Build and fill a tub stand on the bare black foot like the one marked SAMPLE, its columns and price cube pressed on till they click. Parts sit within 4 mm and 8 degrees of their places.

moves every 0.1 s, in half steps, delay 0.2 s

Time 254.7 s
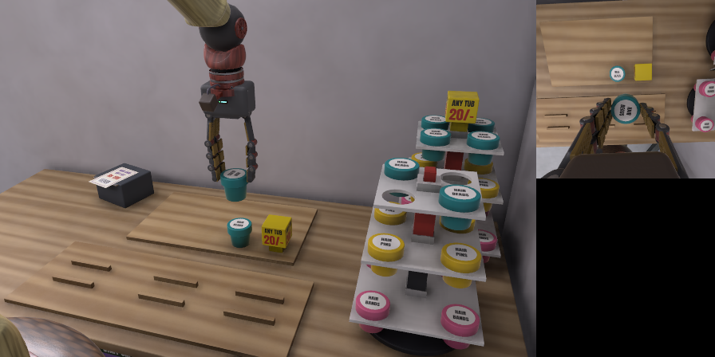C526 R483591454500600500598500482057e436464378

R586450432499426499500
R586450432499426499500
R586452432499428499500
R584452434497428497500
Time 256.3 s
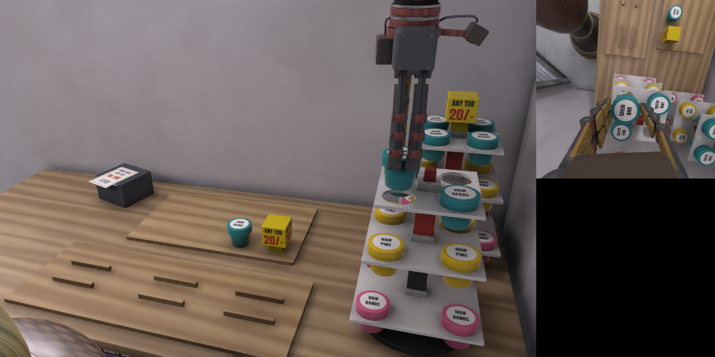C526 R548565406499600500513500599057e458465359

hold
hold
R497498500
hold
R496498502
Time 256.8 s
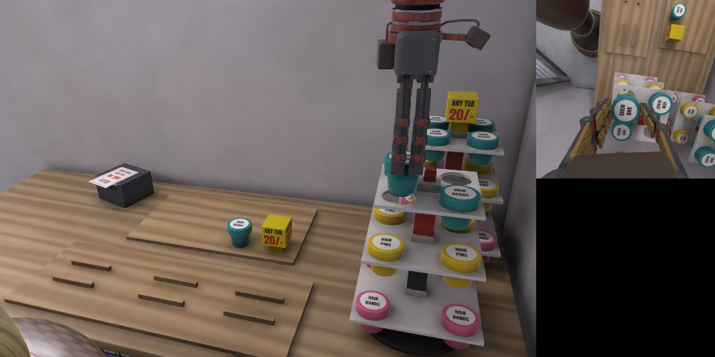C526 R548565406500600500513500599057e458465360

R493496502
hold
hold
hold
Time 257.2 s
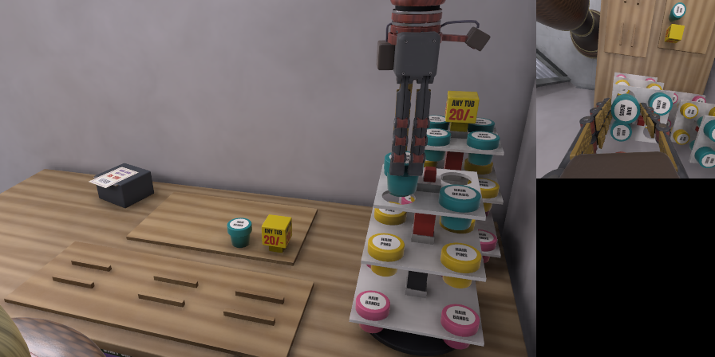C526 R548565406500600500513500599057e457465360

hold
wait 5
R497494497
hold
hold
